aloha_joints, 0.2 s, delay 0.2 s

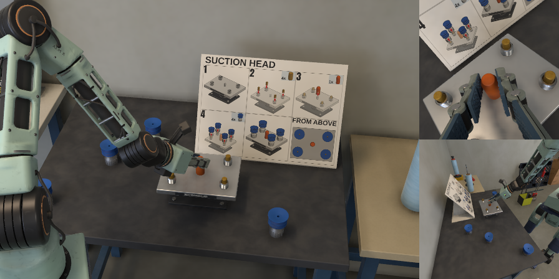R joints 6 47 -49 137 157 46 47, 356 -416 945, 46 -60 -66, -79 -62 1, 22. Torso joints 411. Base. Camera -705 -160 1930, 74 -20 -64, -26 -97 0
[0.112, 0.826, -0.861, 2.398, 2.739, 0.810, 0.814, 0.16, 0.411, 0.000, 0.000, 0.000]

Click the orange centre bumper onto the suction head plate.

[0.111, 0.825, -0.862, 2.397, 2.735, 0.800, 0.814, 0.27, 0.411, 0.000, 0.000, 0.000]
